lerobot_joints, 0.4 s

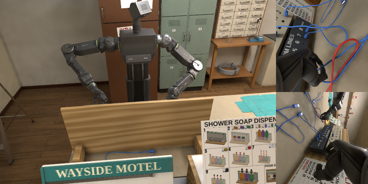R joints 50 87 -77 121 87 -12 -75, 470 -290 211, 73 -7 -68, 9 100 0, 16, tips 14 20 91, 14 59 92, 6 37 62, -8 34 55, -18 33 50. L joints 27 50 -61 106 25 -41 3, 475 181 39, 27 21 -94, -61 79 0, 0, tips 15 -32 90, 16 -43 91, 5 -37 59, -8 -34 53, -18 -33 48. Torso joints 817. Base. Camera 1600 -89 1019, -84 4 -54, 7 100 -4
{"right_j1.pos": 50.4, "right_j2.pos": 87.0, "right_j3.pos": -76.6, "right_j4.pos": 121.5, "right_j5.pos": 87.0, "right_j6.pos": -12.1, "right_j7.pos": -75.3, "right_grip.pos": 20, "right_thumb_x.pos": 14.2, "right_thumb_y.pos": 19.6, "right_thumb_z.pos": 90.9, "right_index_x.pos": 14.3, "right_index_y.pos": 59.4, "right_index_z.pos": 91.6, "right_middle_x.pos": 5.6, "right_middle_y.pos": 36.6, "right_middle_z.pos": 62.1, "right_ring_x.pos": -8.5, "right_ring_y.pos": 33.9, "right_ring_z.pos": 55.4, "right_little_x.pos": -17.9, "right_little_y.pos": 32.5, "right_little_z.pos": 50.3, "left_j1.pos": 26.8, "left_j2.pos": 50.3, "left_j3.pos": -61.2, "left_j4.pos": 106.1, "left_j5.pos": 25.3, "left_j6.pos": -41.0, "left_j7.pos": 3.4, "left_grip.pos": 0, "left_thumb_x.pos": 14.9, "left_thumb_y.pos": -32.5, "left_thumb_z.pos": 89.6, "left_index_x.pos": 16.1, "left_index_y.pos": -43.2, "left_index_z.pos": 91.0, "left_middle_x.pos": 5.4, "left_middle_y.pos": -36.5, "left_middle_z.pos": 58.8, "left_ring_x.pos": -8.2, "left_ring_y.pos": -33.7, "left_ring_z.pos": 52.6, "left_little_x.pos": -17.7, "left_little_y.pos": -33.3, "left_little_z.pos": 47.7, "t1.pos": 816.9, "forward.pos": 0.0, "left.pos": 0.0, "turn_left.pos": 0.0}

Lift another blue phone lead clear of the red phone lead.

{"right_j1.pos": 50.4, "right_j2.pos": 87.0, "right_j3.pos": -76.6, "right_j4.pos": 121.5, "right_j5.pos": 87.0, "right_j6.pos": -12.1, "right_j7.pos": -75.3, "right_grip.pos": 19, "right_thumb_x.pos": 14.3, "right_thumb_y.pos": 19.5, "right_thumb_z.pos": 90.9, "right_index_x.pos": 14.3, "right_index_y.pos": 59.5, "right_index_z.pos": 91.6, "right_middle_x.pos": 5.6, "right_middle_y.pos": 36.9, "right_middle_z.pos": 61.8, "right_ring_x.pos": -8.5, "right_ring_y.pos": 34.0, "right_ring_z.pos": 55.4, "right_little_x.pos": -17.3, "right_little_y.pos": 32.6, "right_little_z.pos": 49.7, "left_j1.pos": 27.2, "left_j2.pos": 50.8, "left_j3.pos": -61.0, "left_j4.pos": 107.5, "left_j5.pos": 25.9, "left_j6.pos": -42.1, "left_j7.pos": 3.5, "left_grip.pos": 1, "left_thumb_x.pos": 18.1, "left_thumb_y.pos": -53.6, "left_thumb_z.pos": 74.8, "left_index_x.pos": 20.9, "left_index_y.pos": -23.0, "left_index_z.pos": 74.2, "left_middle_x.pos": 5.4, "left_middle_y.pos": -36.6, "left_middle_z.pos": 53.8, "left_ring_x.pos": -8.1, "left_ring_y.pos": -34.2, "left_ring_z.pos": 48.1, "left_little_x.pos": -17.6, "left_little_y.pos": -33.9, "left_little_z.pos": 44.1, "t1.pos": 816.9, "forward.pos": 0.1, "left.pos": 0.0, "turn_left.pos": 0.0}
